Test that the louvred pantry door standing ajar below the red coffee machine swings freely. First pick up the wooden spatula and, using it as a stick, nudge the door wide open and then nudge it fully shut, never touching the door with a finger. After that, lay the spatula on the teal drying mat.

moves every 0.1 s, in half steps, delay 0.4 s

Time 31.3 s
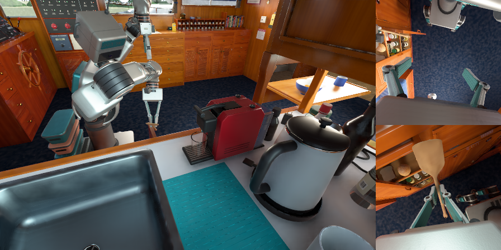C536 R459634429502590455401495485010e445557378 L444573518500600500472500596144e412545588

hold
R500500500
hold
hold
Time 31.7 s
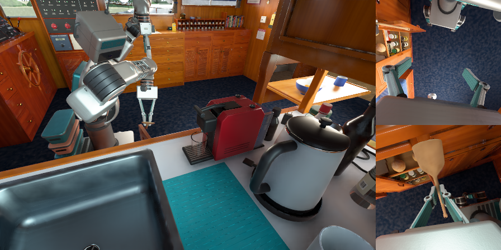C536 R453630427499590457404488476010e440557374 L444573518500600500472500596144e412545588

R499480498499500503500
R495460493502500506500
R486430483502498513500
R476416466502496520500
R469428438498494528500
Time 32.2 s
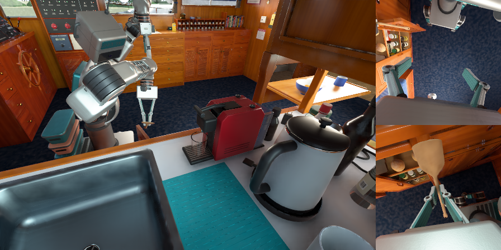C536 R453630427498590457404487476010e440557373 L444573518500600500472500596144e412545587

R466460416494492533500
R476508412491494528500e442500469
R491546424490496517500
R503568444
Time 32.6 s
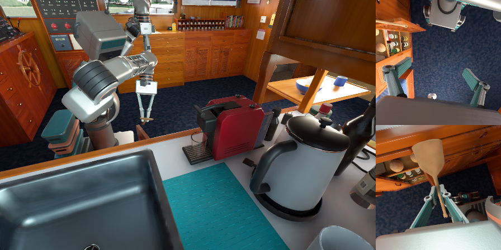C536 R451621425493591458405481475010e433555371 L444573518500600500472500596144e412545587

R510574462493498497500
R520560484498500490500
R530542501502502482500
R543524519507506475500
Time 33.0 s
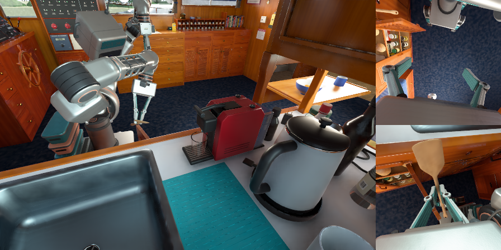C536 R447619412480587456410466473010e423555365 L444573518500600500472500596144e412545588

R550514526511512470500
R551508531513518466500
R546506531515528463500
R537504533513534466500
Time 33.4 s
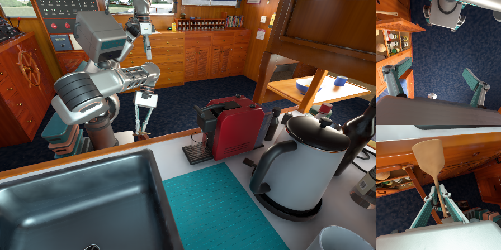C536 R450629407484587453409469474010e426560362 L444573518500600500472500596144e412545587

R533504530513538469500
R534502528509540474500
R532502522508544477500e522514504
R531502517506546481500
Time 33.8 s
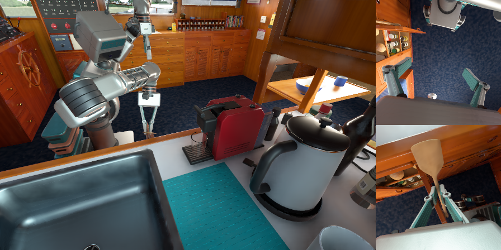C536 R458631412496592460403487481010e428564360 L444573518500600500472500596144e412545587

R531502510507546483500
R531502506507546485500
R530502501505546487500
R530502498505548489500
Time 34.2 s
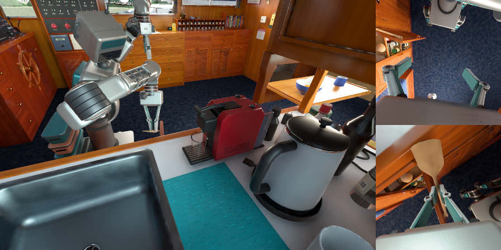C536 R464632417503594465400504503010e432566361 L444573518500600500472500596144e412545587

R530502498503548491500
R532504497503550491500
R533504499502548492500e521510505
R533504499503548493500e525518505
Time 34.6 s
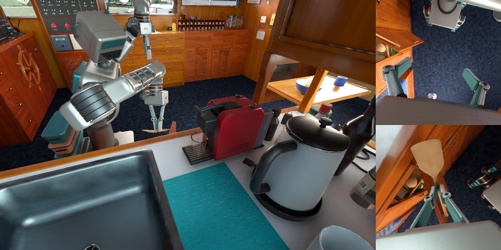C536 R469632418502595469405512530010e434568361 L444573518500600500472500596144e412545587

R535506498503548493500
R535506495503550493500
R537506494501550494500
R539504493501550494500
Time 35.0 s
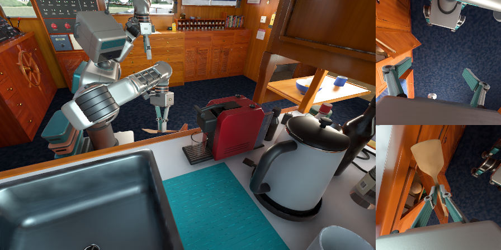C536 R474633418498595470419516556010e437569362 L444573518500600500472500596144e412545587

R540504491501548494500
R542504488499550496500
R541504486499548496500
R540504484498546497500e519514506
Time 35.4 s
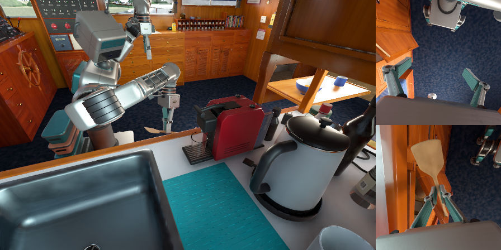C536 R480634417493596473439518577010e441571363 L444573518500600500472500596144e412545588

R536502485498542497500e524534500
R529502485498534497500e524542496
R521502488499524498500e519536496
R511500492499514498500e512520499
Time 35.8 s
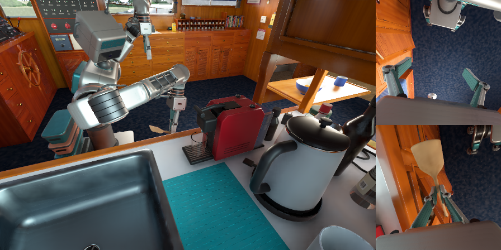C536 R487634415488596475464519591010e443572365 L444573518500600500472500596144e412545588

Re507512500
hold
hold
hold
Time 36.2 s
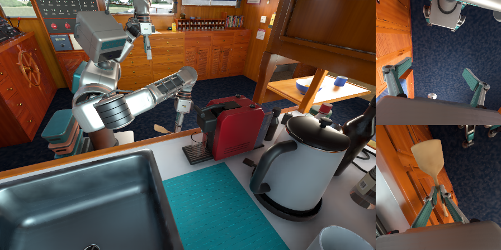C536 R492635413484596477484520597010e447577364 L444573518500600500472500596144e412545588

hold
R490486507
R480470514501498502500
R468450520503498501500
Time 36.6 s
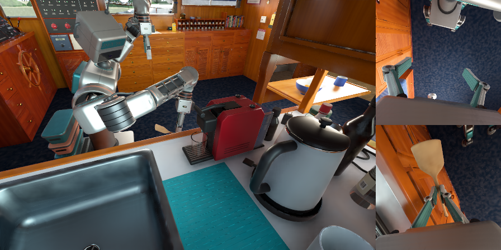C536 R493635412484596477487521597010e448579364 L444573518500600500472500596144e412545587

R459438521
R454434518503500501500
R451432517503500501500
R449430514503502501500
R445426509502504499500
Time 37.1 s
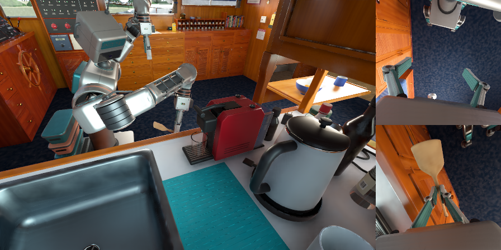C536 R490631414484596478486520597010e447577365 L444573518500600500472500596144e412545587

R439418503501506497500
R433412495501510497500
R429412479499516496500
R428416460498522494500
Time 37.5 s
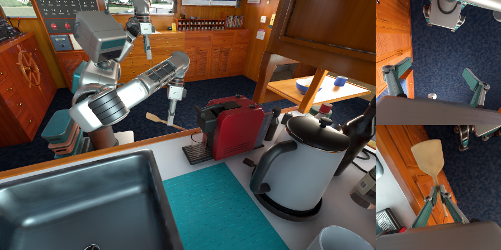C536 R482619417484597480486518597010e443572364 L444573518500600500472500596144e412545587

R434432434496528491500
R443450411494532492500
R455470390493534493500e365470477
R465484373493534493500e362474487
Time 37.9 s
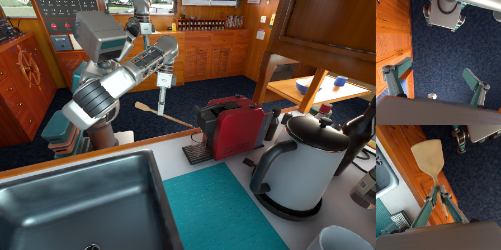C536 R472605416486597481492518598010e434565363 L444573519500600500472500596144e412545587

R479494364492534491500e372482491
R491500360493532490500e395496493
R511506358492530489500
R533512362494528487500
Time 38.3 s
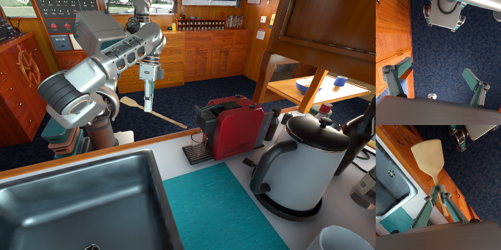C536 R462596404487598482509519598010e414560358 L444573519500600500472500596144e412545588

R554516367494524487500
R569520374495520486500
R580522381497516485500
R592522390499514484500
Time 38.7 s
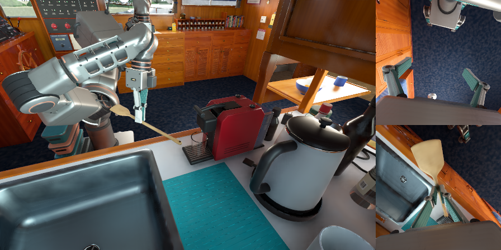C536 R459595381489598482528520594010e396559356 L444573518500600500472500596144e412545588

R601522396497512482500
R604522401497510482500
R605524403497508482500
R606526400499508481500e571548487
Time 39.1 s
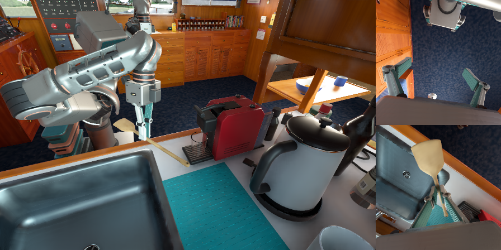C536 R469598360494598482541519589010e396563353 L444573518500600500472500596144e412545588

R604528401498508480500
R602528402500506478500
R597526408500506478500
R590522413498504480500
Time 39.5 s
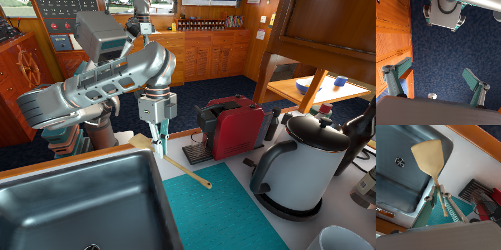C536 R485601344502599483549514586010e406568351 L444573518500600500472500596144e412545588

R580524422499504481500
R569528430497504482500
R551536447e534532500
R532544468499502491500
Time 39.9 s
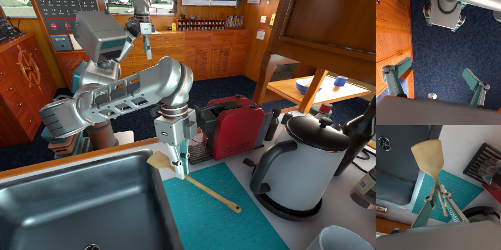C536 R502605328511598484553508584010e418575350 L444573518500600500472500596144e412545588

R516544484
R507540495
R502528499
hold
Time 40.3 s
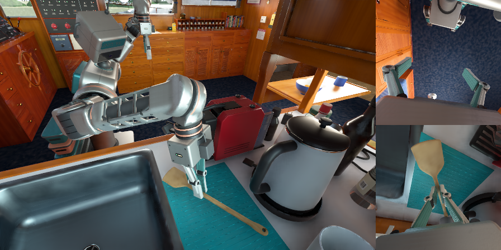C536 R514609317520597484556502583010e426578352 L444573518500600500472500596144e412545588

hold
hold
hold
hold
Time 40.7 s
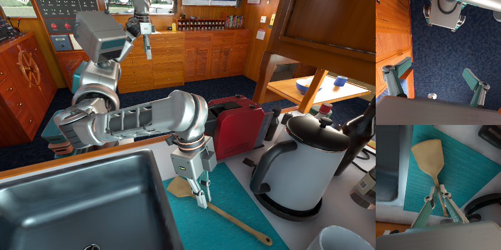C536 R516616315522596483556502583010e426584350 L444573518500600500472500596144e412545588

hold
R499502498
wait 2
R497502499500500500524
hold
R498502501
hold
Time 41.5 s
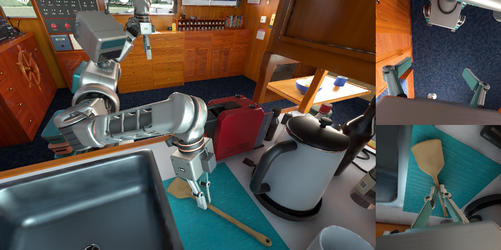C536 R516617315522596483556502583010e426585349 L444573519500600500472500596144e412545587

hold
hold
R500496500
R497484502
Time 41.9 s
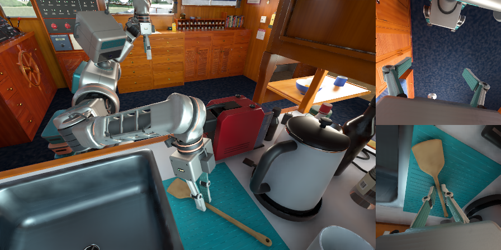C536 R515617315523596483556501583029e426586349 L444573518500600500472500596144e412545587

R495468506
R491452508
R487440509
R485434510
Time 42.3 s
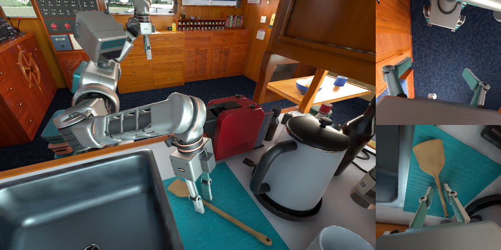C536 R515617315522596483556502583033e426585349 L444573518500600500472500596144e412545588

R484428511
R480424514
R482430513498500501500
R485444510
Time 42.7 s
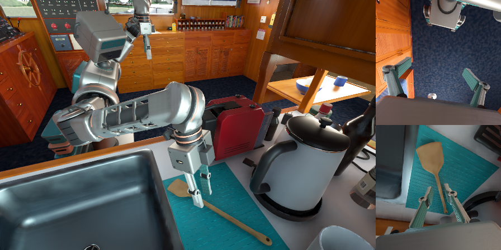C536 R514610316522596483556502583034e425581350 L444573518500600500472500596144e412545587

R491464508
R495482503
hold
hold
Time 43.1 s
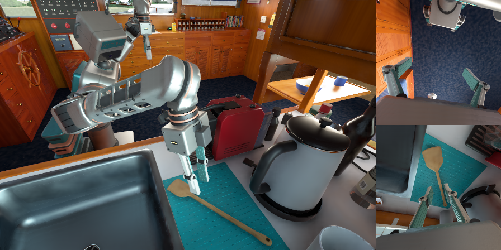C536 R511598318522596483556502583034e425572354 L444573518500600500472500596144e412545587

hold
hold
hold
hold
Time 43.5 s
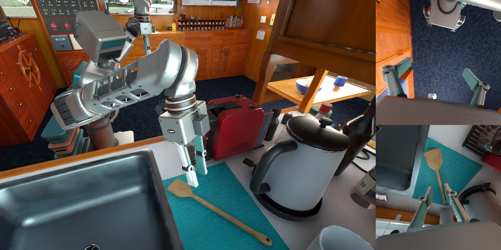C536 R510593319522596482556502583034e425569356 L444573518500600500472500596144e412545587

hold
hold
hold
hold
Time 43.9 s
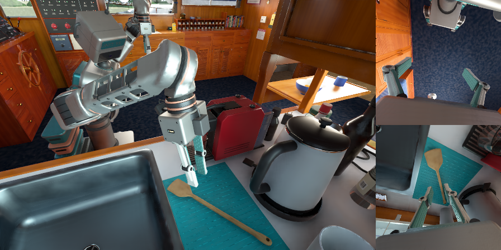C536 R510593319522596482556502583034e425569356 L444573518500600500472500596144e412545587

hold
hold
hold
hold
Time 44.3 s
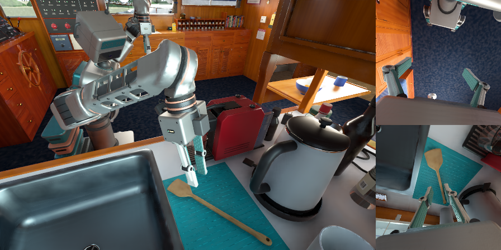C536 R510593319522596482556502583034e425569356 L444573518500600500472500596144e412545587

done
